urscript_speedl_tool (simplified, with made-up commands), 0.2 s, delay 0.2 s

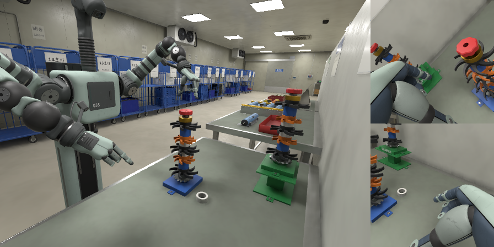R -184 239 464, 28 78 56, 89 2 -46, 61, tips 13 -11 103, 13 89 104, 5 37 62, -8 34 55. L 15 93 770, -10 99 -12, -76 0 64, 58, tips 13 9 104, 13 -87 105, 6 -36 62, -8 -34 55. Base. Camera 437, 1 27 96, 100 -4 0

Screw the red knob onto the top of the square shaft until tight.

right: speedl(in_tool([0.000, 0.000, 0.000, 0.00, 0.00, 0.00]), a=5)
right: rq_move(62)
right: set_thumb([0.000, 0.000, 0.000])
right: set_index([0.000, 0.000, 0.000])
right: set_middle([0.000, 0.000, 0.000])
right: set_ring([0.000, 0.000, 0.000])
left: speedl(in_tool([-0.031, 0.021, 0.001, 0.02, 0.04, -0.04]), a=5)
left: rq_move(69)
left: set_thumb([0.000, 0.000, 0.000])
left: set_index([0.000, 0.000, 0.000])
left: set_middle([0.000, 0.000, 0.000])
left: set_ring([0.000, 0.000, 0.000])
set_base([0.000, 0.000, 0.00])
